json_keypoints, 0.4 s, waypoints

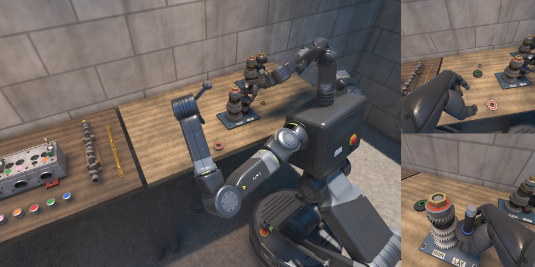R 467 30 113, 10 49 -87, 98 -20 0, 38, tips 16 12 124, 15 84 125, 7 45 63, -10 43 56, -22 42 51. L 348 415 255, 0 -50 -87, -100 0 0, 26, tips 15 -18 125, 15 -75 125, 7 -43 74, -10 -40 66, -22 -39 59. Base. Camera -269 820 842, 62 -41 -67, -59 -80 -5
{"right": {"points": [454.8, -29.1, 216.9, 438.8, 35.5, 113.0, 495.4, 24.1, 113.2], "thumb": [15.9, 11.7, 124.2], "index": [15.4, 84.2, 125.5], "middle": [6.5, 44.5, 62.8], "ring": [-9.9, 43.2, 55.9], "little": [-22.0, 42.1, 50.5]}, "left": {"points": [348.2, 475.1, 358.9, 325.4, 415.0, 255.0, 371.4, 415.0, 255.1], "thumb": [15.2, -18.2, 124.6], "index": [15.4, -75.0, 125.4], "middle": [6.6, -43.2, 74.3], "ring": [-9.8, -40.2, 65.9], "little": [-21.6, -39.4, 59.3]}, "base": [0.0, 0.0, 0.000]}

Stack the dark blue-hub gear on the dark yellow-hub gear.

{"right": {"points": [454.9, -28.4, 216.9, 437.5, 36.4, 112.9, 496.5, 24.5, 113.1], "thumb": [15.8, 10.4, 124.3], "index": [15.4, 85.3, 125.5], "middle": [6.6, 44.6, 62.7], "ring": [-10.1, 42.6, 55.7], "little": [-21.4, 41.7, 50.8]}, "left": {"points": [348.5, 474.9, 358.6, 325.8, 414.9, 254.7, 371.5, 414.9, 254.7], "thumb": [15.4, -18.1, 124.6], "index": [15.3, -74.5, 125.4], "middle": [6.6, -43.2, 74.4], "ring": [-9.8, -40.2, 65.4], "little": [-21.3, -39.3, 58.8]}, "base": [0.0, 0.1, 0.000]}
